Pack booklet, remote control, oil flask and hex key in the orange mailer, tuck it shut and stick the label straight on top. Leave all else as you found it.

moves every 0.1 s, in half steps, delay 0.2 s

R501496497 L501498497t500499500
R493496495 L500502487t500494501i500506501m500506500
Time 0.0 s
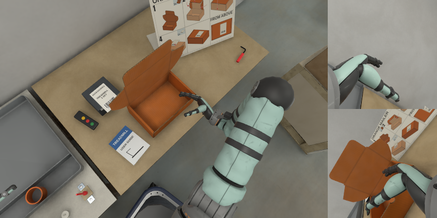C570 R527678321401486494490527596080t513490603i518589604m503590605e570608300 L402634252543491590589518459081t513510603i518411604m503411605e409689146

R478496489 L498508471t500489501i500511501m500512500
R458496482 L495518448t500485501i500513501m500512500
R441496475 L491528425t500487500i500511500m500512500
R426496469 L490534410t500489500i500511500m500512500
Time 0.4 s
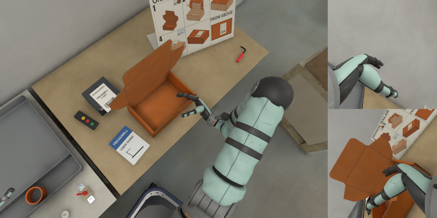C570 R522678320401486494490527596080t513490603i518589604m503590605e570608300 L402637246543491590589518459066t513500605i518422606m503421605e410690139

R418496467 L490536405t500490500i500510500m500512500
R416496466 L491538403t500494500i500504500m500505500
R414496467 L491540403t500496500i500505500m500505500
R414496467 L490538405t500497499m500502499
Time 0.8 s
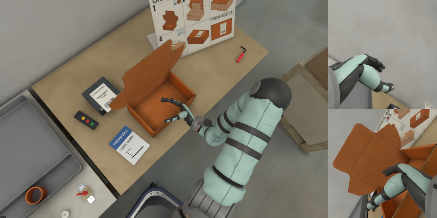C570 R507678314401486494490527596080t513490603i518589604m503590605e570610301 L400644229543491590589518459043t513488605i518433606m503433605e414688120

R414498467 L492536409t501487498i500510498m500505499
R418498467 L494530426t500498500i500503500m500501500
R425496470 L495520448t500502501i500498500
R439498476 L497512470
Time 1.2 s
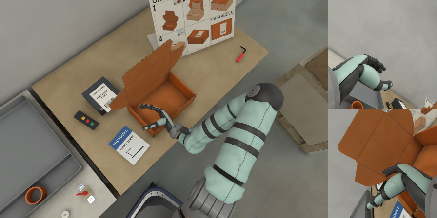C570 R487678307401486494490527596080t513490603i518589604m503590605e572621303 L397653209543492590589518459029t513480604i518440605m504437605e420673093

R457498484
R477498492 L501498497
R493498495
hold
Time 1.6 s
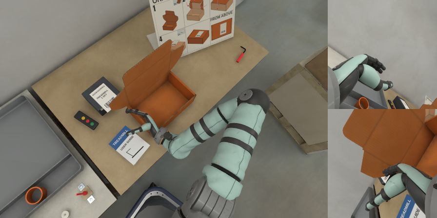C570 R475678302401486494490527596080t513490603i518589604m503590605e571636306 L397656203543491590589518459035t513484605i518436605m503437605e422665086

R502496499
hold
hold
hold
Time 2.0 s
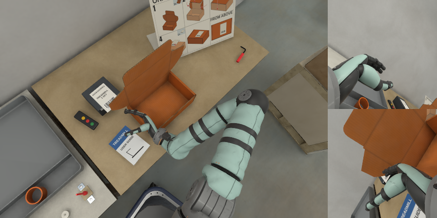C570 R474678302401486494490527596080t513490603i518589604m503590605e571636306 L397655203543491590589518459035t513484605i518436605m503437605e422665086

R504496498 L501496497
L503494496
hold
hold
hold
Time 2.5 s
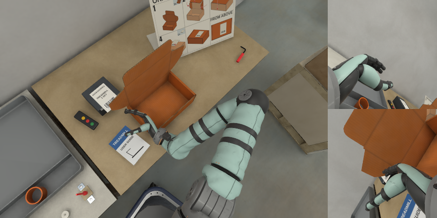C570 R475678302401486494490527596080t513490603i518589604m503590605e571636306 L397655203543491590589518459035t513484605i518436605m503437605e422664086

B500498499
B499491498
B497483496
B495475494
B494466493
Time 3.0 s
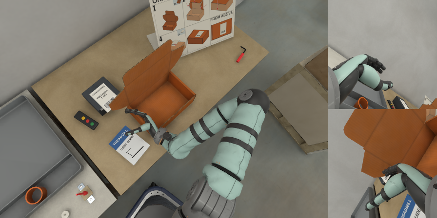C570 R476677304401487494491527596080t513490603i518589604m503590605e575636308 L398656205544491589589518458035t513484605i518436605m503437605e425664089

B493458491
R504498503 B491452489
B490447488
B490442487
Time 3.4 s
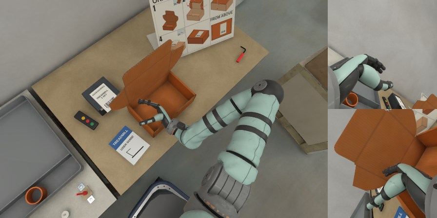C570 R492678316401487497493527596080t513490603i518589604m503590605e592636319 L411655220546491588588518456035t513484605i518436605m503437605e435664104

B489438486
B488435485
B488433484
B488432484
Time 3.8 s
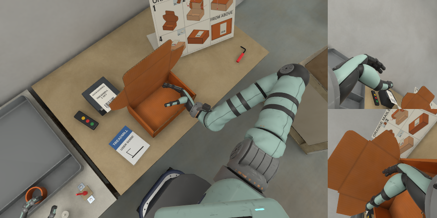C570 R513677333401487500496527596080t513490603i518589604m503590605e610636330 L429655239549491587586518453035t513484605i518436605m503437605e447664121

B488433485
B488435486
B488437486
B489441486
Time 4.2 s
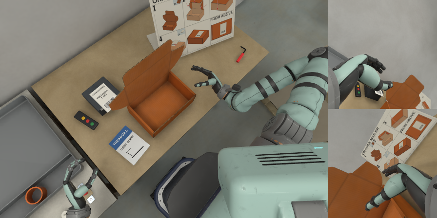C570 R543678354401486505501528596080t513490603i518589604m503590605e639636347 L454655265553491584584518449035t513484605i518436605m503437605e467664145

B491445487
B492451489
L496500497 B492458491
B494465492
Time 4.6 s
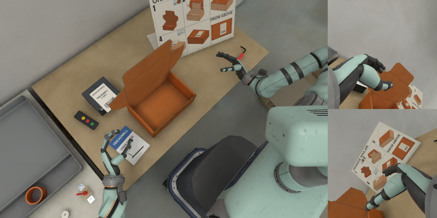C570 R573678373401486509505528596080t513490603i518589604m503590605e671636362 L480655288557491582581518445036t513484605i518436605m503437605e488664170

B495473494
R498496496 B496481496
B498489497
hold
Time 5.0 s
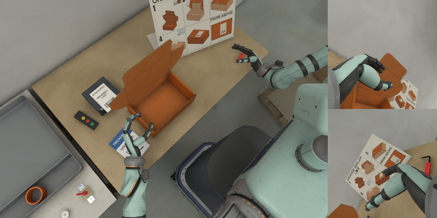C570 R588678382402486512507528596080t513490603i518589604m503590605e684636368 L493655299559491580580518443036t513484605i518436605m503437605e497664179

hold
hold
hold
hold
